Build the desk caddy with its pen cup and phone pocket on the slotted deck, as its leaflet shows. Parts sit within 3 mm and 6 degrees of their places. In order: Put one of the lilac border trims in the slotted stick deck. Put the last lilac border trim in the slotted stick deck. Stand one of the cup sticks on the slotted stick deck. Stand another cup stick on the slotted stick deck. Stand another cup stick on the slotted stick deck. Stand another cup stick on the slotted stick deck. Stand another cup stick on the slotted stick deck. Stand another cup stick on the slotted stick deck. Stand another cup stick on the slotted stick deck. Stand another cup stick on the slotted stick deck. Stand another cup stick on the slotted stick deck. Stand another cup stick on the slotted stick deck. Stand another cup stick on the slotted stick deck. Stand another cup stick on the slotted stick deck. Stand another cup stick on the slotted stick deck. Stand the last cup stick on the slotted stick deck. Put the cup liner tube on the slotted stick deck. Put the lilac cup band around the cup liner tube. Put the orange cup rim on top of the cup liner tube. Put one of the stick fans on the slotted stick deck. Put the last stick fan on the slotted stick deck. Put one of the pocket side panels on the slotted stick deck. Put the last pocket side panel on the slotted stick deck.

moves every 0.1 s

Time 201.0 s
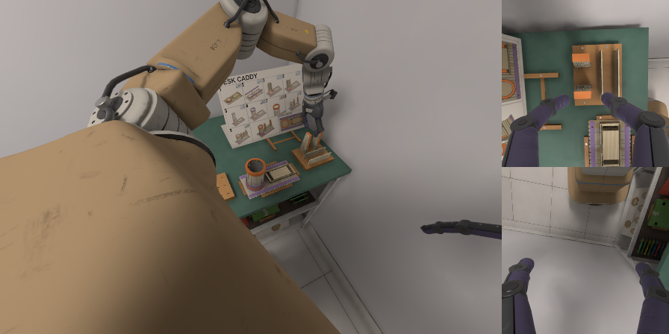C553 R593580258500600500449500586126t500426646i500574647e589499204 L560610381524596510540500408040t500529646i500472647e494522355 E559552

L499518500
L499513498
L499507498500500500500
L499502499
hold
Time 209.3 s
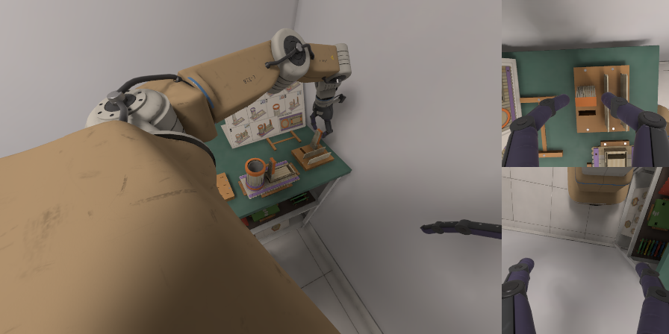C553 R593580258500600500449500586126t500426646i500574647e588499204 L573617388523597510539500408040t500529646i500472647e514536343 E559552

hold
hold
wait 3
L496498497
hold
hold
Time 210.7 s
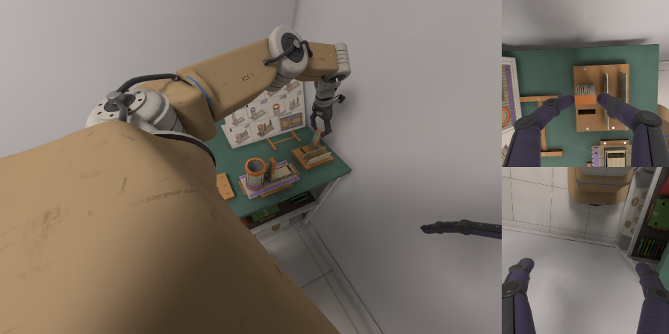C553 R593580258500600500449500586126t500426646i500574647e588499204 L572617387523597510539500408027t500522646i500479646e513535344 E559552

Lt500496500i500503501
Lt500496500i500504500
Lt500497499i500504499
Lt500493498i500510497
Lt500490496i500516494
L498497497
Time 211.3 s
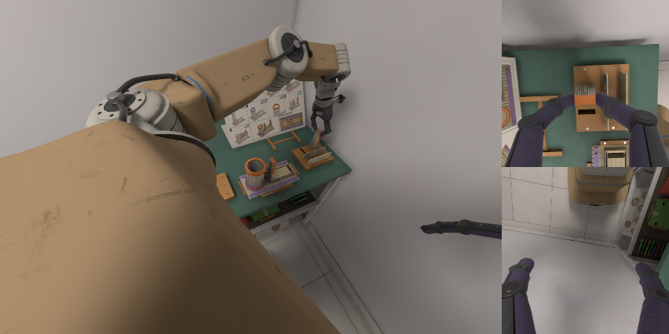C553 R593580258500600500449500586126t500426646i500574647e588499204 L572617387523597510539500408021t500519645i500481646e513535344 E559552

L498493497t500489496i500516494
L496489496
L487486492
L476485487
L465489482500499500500
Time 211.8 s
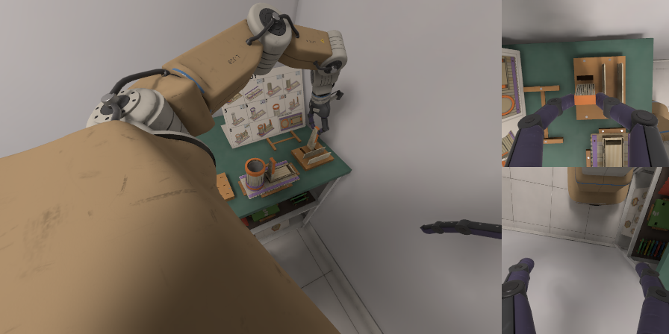C553 R593580258500600500449500586126t500426646i500574647e588499204 L566612384523597510540500408021t500519645i500482646e505528350 E559552

L459494477
L460498471
L463499466
L468500462
L472501459
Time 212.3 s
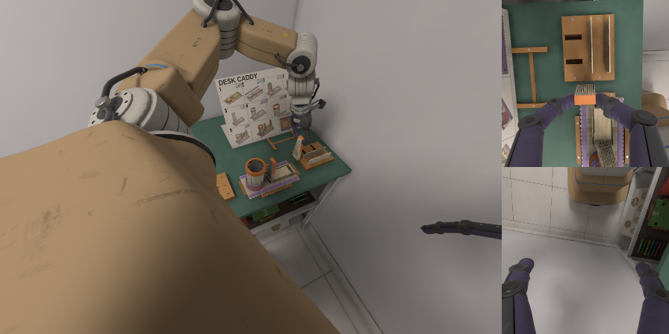C553 R594580258500600500449500586126t500426646i500574647e589499204 L547611368524597511540501409021t500519645i500482646e481524360 E559552

L476501460
L480502463499499501500
L488503477
L495504490
L499503497
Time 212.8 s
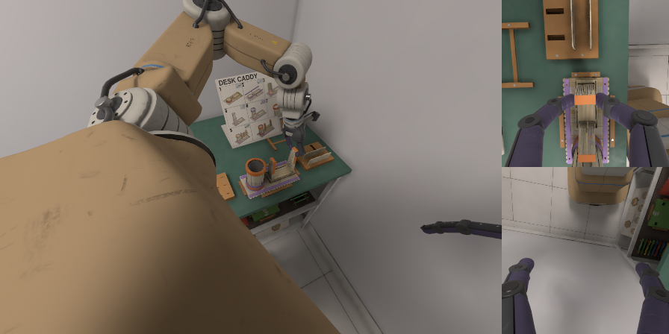C553 R594580258500600500449500586126t500426646i500574647e589499204 L540613356523597511541500409021t500519645i500482646e476524361 E559552

hold
hold
L499498498
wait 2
L500498499
L501498500
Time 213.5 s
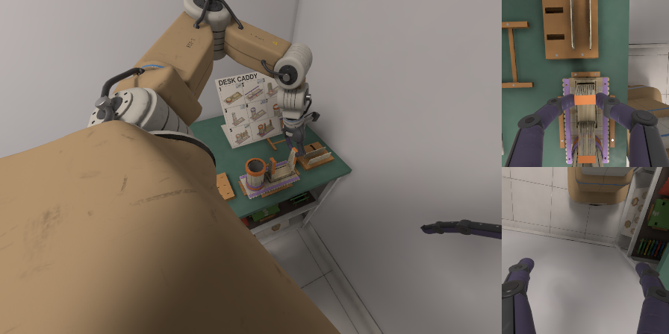C553 R594580258500600500449500586126t500426646i500574647e589499204 L540614356523597510541500409021t500519645i500482646e476525361 E559552

hold
L500499498
hold
hold
L500499499500501500500
L500501500500502500500
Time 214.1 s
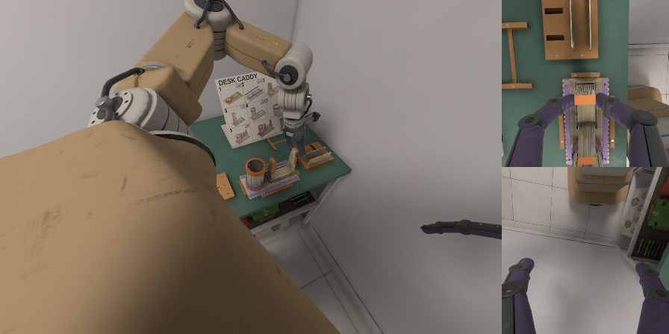C553 R594580258500600500449500586126t500426646i500574647e589499204 L541614356523597510541500409021t500519645i500482646e477525361 E559552

L500502499
L500503499
L500505498
L499507498
L499505499
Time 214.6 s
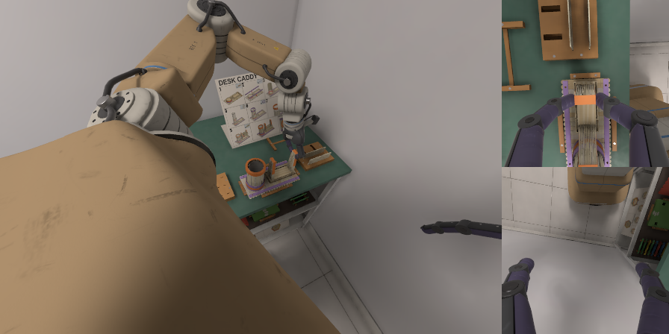C553 R594580258500600500449500586126t500426646i500574647e589499204 L541617356523597510539500408021t500519645i500482646e477526361 E559552

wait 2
Lt500492497i500512496
L499499499t500497499i500504499
L499498499t500501500i500499500
L499496498t500503500i500497500
L499491498t500505500i500495500
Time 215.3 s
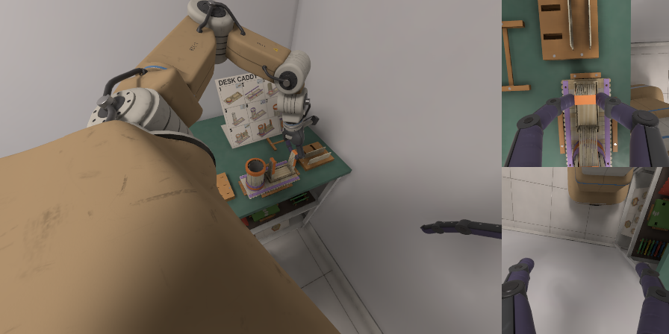C553 R594580258500600500449500586126t500426646i500574647e589499204 L541617356523597510539500408024t500521646i500480646e477526361 E559552

L500485498t500509500i500492500
L500482499t500507500
L500483499
L499489498
hold
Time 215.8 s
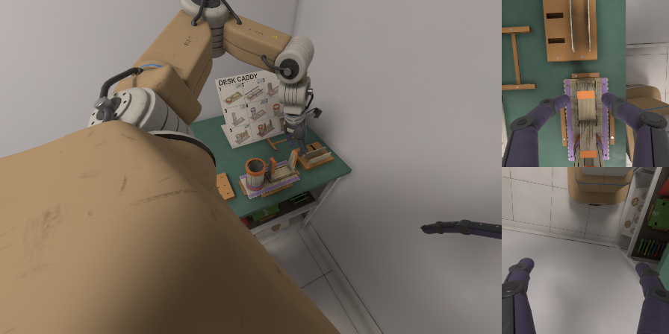C553 R594580258500600500449500586126t500426646i500574647e589499204 L541610356523597510539500408040t500529646i500472646e476523361 E559552

hold
hold
L504499500t500489500i500512500
L509499502
L514499504t500489500i500512500
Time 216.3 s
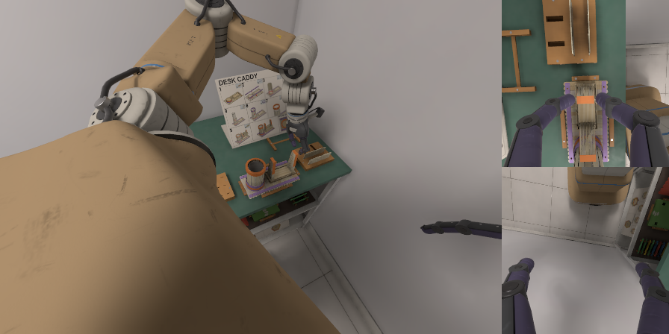C553 R594580258500600500449500586126t500426646i500574647e589499204 L543610357523597510540500408022t500520646i500481647e478523360 E559552

L519499505500500500500t500498500i500504499
L524500506500500501500t500494498i500509497
L527502507t500499500i500503499e530499491
L529507508500500501500t500495499i500508498
L529512509t500500502i500498502
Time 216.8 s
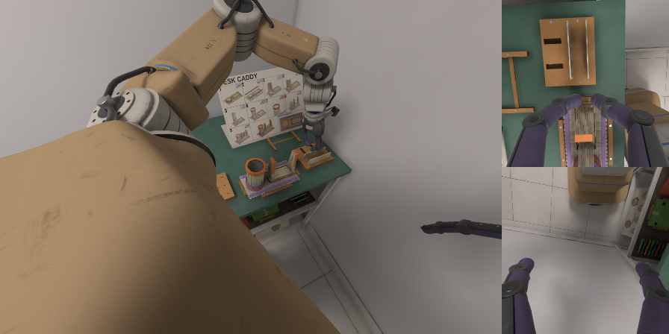C553 R594580258500600500449500586126t500426646i500574647e589499204 L557613361520598509539500408009t500514645i500489645e491523357 E559552

L527516508500500500500t500498500i500502500
L526519508500500500500t500502501i500496502
L524522507t500501500i500497501
L522523506501499501500
L518522504
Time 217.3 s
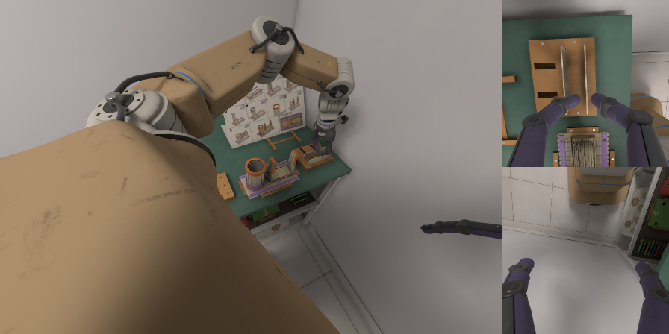C553 R593579258500600500449500586126t500426646i500574647e588498204 L571625366518598508540500408013t500515646i500486646e507532349 E559552

L512520502500500500500
L507517502
L505515501
L502511500
L500506499
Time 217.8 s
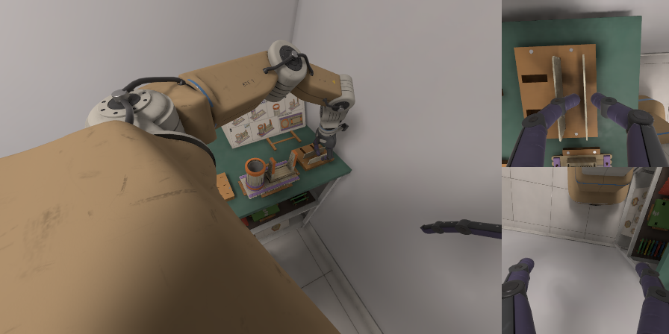C553 R593579258500600500449500586126t500426646i500574647e588498204 L574634367518598507540499408013t500515646i500485647e514540344 E559552

L499502498
hold
hold
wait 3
L498498498
hold
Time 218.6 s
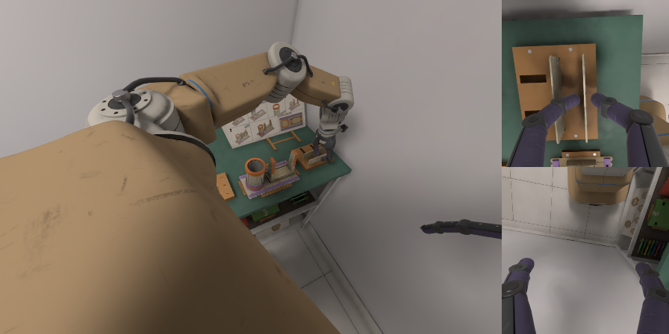C553 R593579258500600500449500586126t500426646i500574647e588498204 L574634367519598508540500408013t500515646i500485647e514541344 E559552

hold
L498498498
hold
Lt500496500i500505500
hold
Lt500496500i500505500
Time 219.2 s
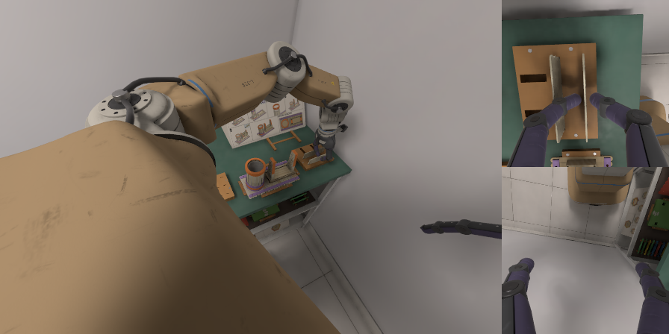C553 R593579258500600500449500586126t500426646i500574647e588498204 L574634367519598508540500408008t500513646i500488647e514541344 E559552

Lt500496500i500505500
Lt500496500i500505500
Lt500496500i500505500
L499497499t500495500i500504500
L499493499t500497498i500506497
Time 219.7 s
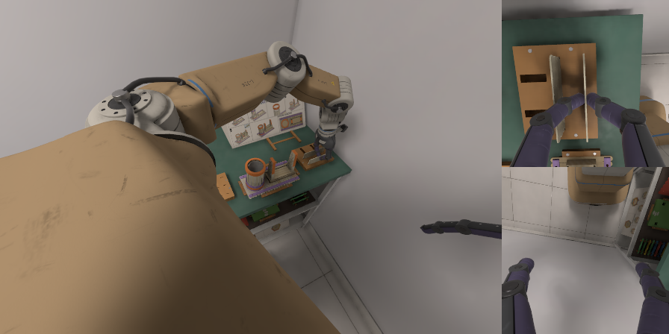C553 R593579258500600500449500586126t500426646i500574647e588498204 L574634367519598508540500408000t500508646i500492648e514541344 E559552

L498487497t500493496i500512493
L494481489t500491494i500517490
L489478481t500490495i500515492
L483481470
L477487461
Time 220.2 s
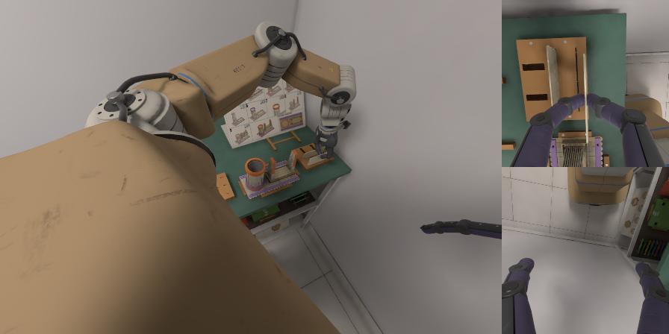C553 R593579258500600500449500586126t500426646i500574647e588498204 L570626360519598508540500408000t500508645i500494646e507533349 E559552

L472491459
L468494461
L464496465
L460498468
L457500472
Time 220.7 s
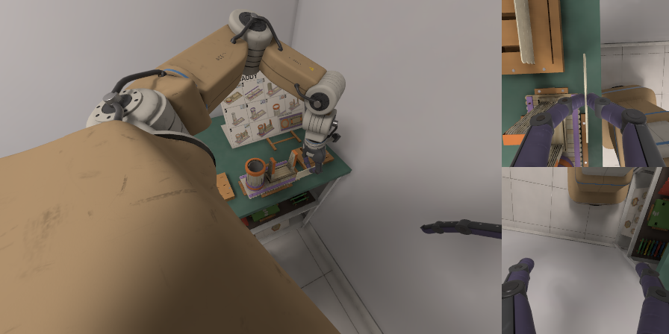C553 R593579258500600500449500586126t500426646i500574647e588499204 L553623341519598508540500408000t500508645i500494646e496530356 E559552

L457502479e481500508
L462507495e477503509
L469511510e472506510
L481511512
L491507507
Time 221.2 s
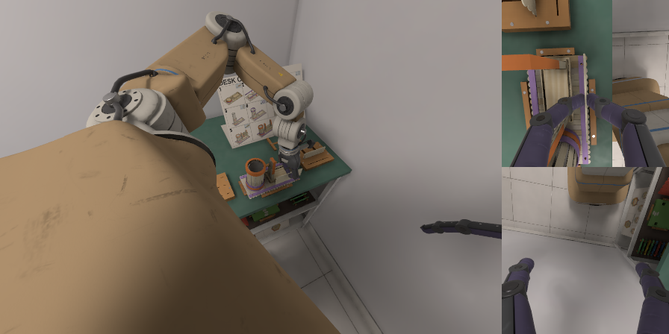C553 R594580258500600500449500586126t500426646i500574647e589499204 L536628340519598508540499408000t500508645i500494646e484532360 E559552

hold
L499500499
hold
hold
L500498499
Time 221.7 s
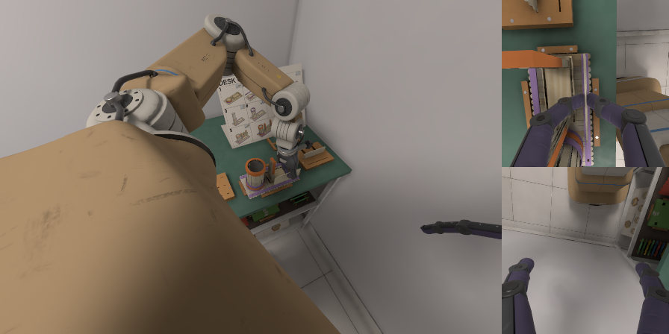C553 R594580258500600500449500586126t500426646i500574647e589499204 L535629341519598508540500408000t500508645i500494646e483533361 E559552

hold
L499498501
L497498506
L495499510
L495499511
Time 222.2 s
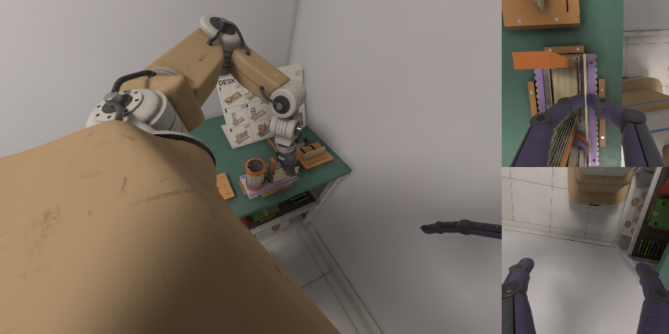C553 R594580258500600500449500586126t500426646i500574647e589499204 L534629344519598508540500408000t500508645i500494646e481533361 E559552

L496499509
L498500505
L499502502
L499504500
L499505499
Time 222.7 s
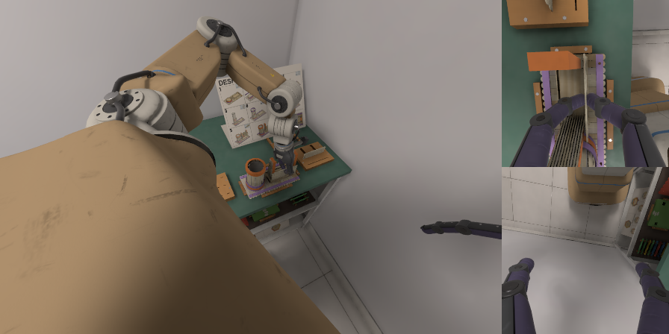C553 R594580258500600500449500586126t500426646i500574647e589499204 L533631347518598508540500408000t500508645i500494646e478534362 E559552

L500504498
L500503499
L500504499
L499505499
L499504498
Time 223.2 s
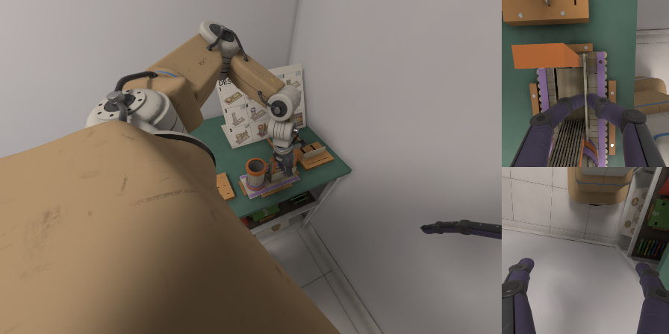C553 R594580258500600500449500586126t500426646i500574647e589499204 L533634347519598508540500408000t500508645i500494646e479536361 E559552

L500502498
hold
L500499499
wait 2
Lt500495498i500507497
L499498498t500499500i500501500
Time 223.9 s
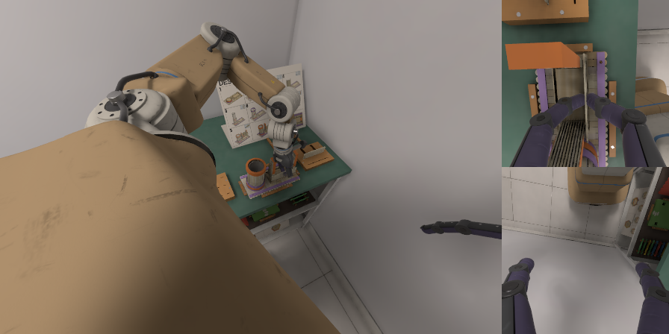C553 R594580258500600500449500586126t500426646i500574647e589499204 L533635347519598508540500408000t500508645i500494646e479536362 E559552

L499497498t500502500i500498500
L500496499t500504500i500496500
L500492499t500507500i500493500
L500485499t500507500i500493500
L499473498t500504500
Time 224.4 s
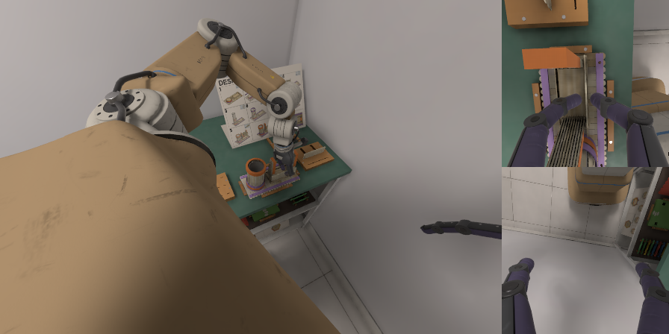C553 R594580258500600500449500586126t500426646i500574647e589499204 L533630347519598508540499408012t500515646i500487646e478535361 E559552

L499462498
L500455499
L503451502
L514455509e505475495
L525465517e516479493
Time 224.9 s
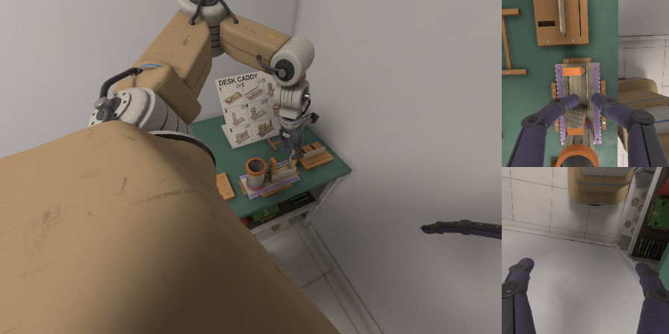C553 R594580258500600500449500586126t500426646i500574647e589499204 L537608350519598508540499408014t500516645i500485646e476523361 E559552

L534479524
L538493528
L539505529
L538513528
L534524525
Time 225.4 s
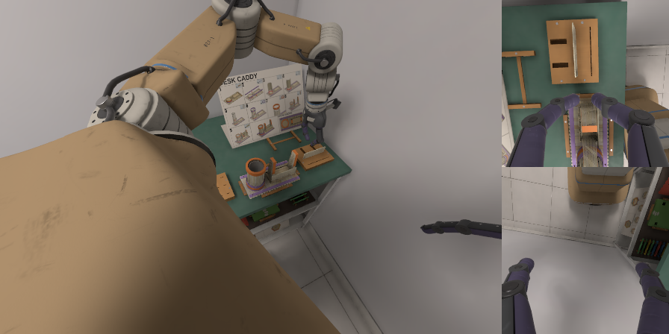C553 R593580258500600500449500586126t500426646i500574647e589499204 L557609365518598507540499408014t500516645i500485646e491522356 E559552

L529532521
L527537520
L524538518
L518537513
L512533509
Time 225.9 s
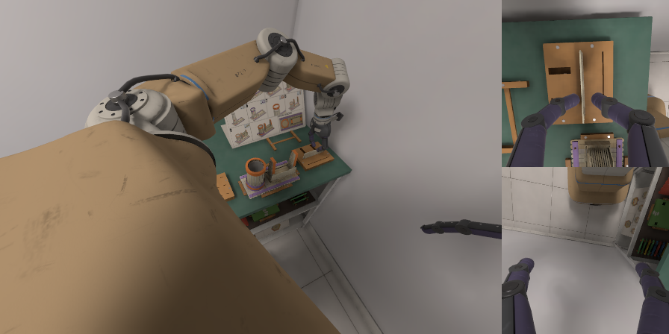C553 R593579258500600500449500586126t500426646i500574647e588498204 L570629374518598507540499408014t500516645i500485646e509536348 E559552

L505523504
L500513500
L498506499
L498501498501500500500
hold
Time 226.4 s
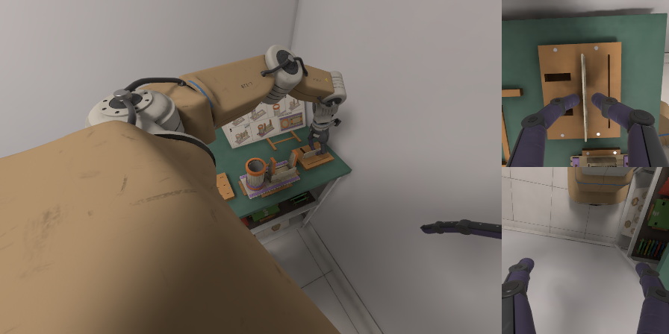C553 R593579258500600500449500586126t500426646i500574647e588498204 L571634375518598508540500408014t500516645i500485646e513542345 E559552

L499498498
hold
hold
Lt500496500i500504500
hold
Li500504500
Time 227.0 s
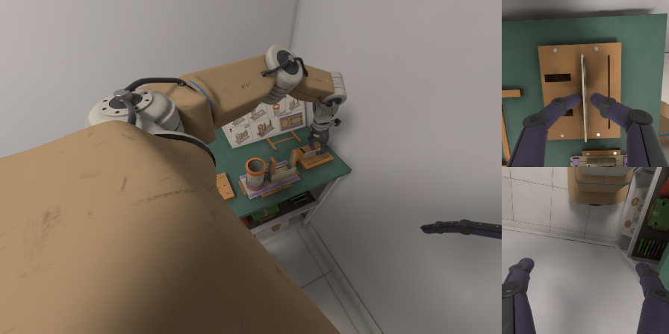C553 R593579258500600500449500586126t500426646i500574647e588498204 L571634376518598508540500408009t500513645i500487646e513542345 E559552

Lt500496500i500505500
hold
Lt500496500i500505500
Lt500496500i500505500
hold
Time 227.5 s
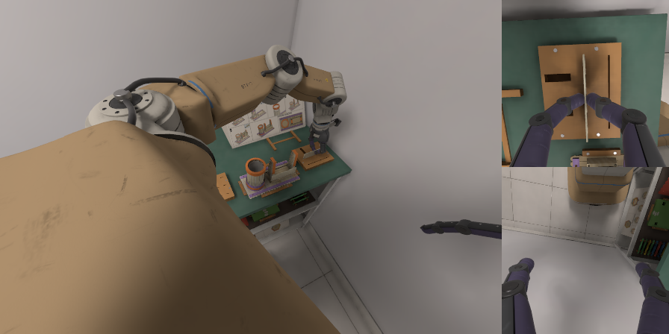C553 R593579258500600500449500586126t500426646i500574647e588498204 L571634376518598508540500408000t500508646i500492647e513542345 E559552

Lt500499499i500504498
Lt500495497i500510495
Lt500491495i500515492
Lt500490495
L498497498i500514493
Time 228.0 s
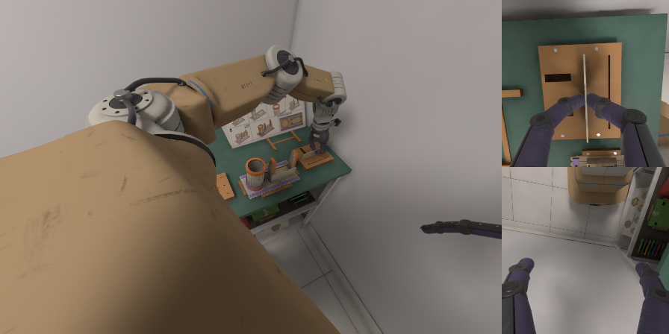C553 R593579258500600500449500586126t500426646i500574647e588498204 L571634376518598508540500408000t500508645i500494646e513542345 E559552

L498491498
L497484499
L487477504
L475471511
L464470518
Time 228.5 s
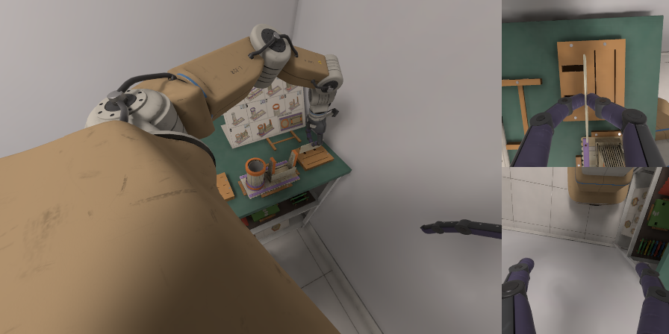C553 R593579258500600500449500586126t500426646i500574647e588498204 L564624380519598508540500408000t500508645i500494646e506535350 E559552

L457474522
L454478522
L452480517
L454491499
L458503478
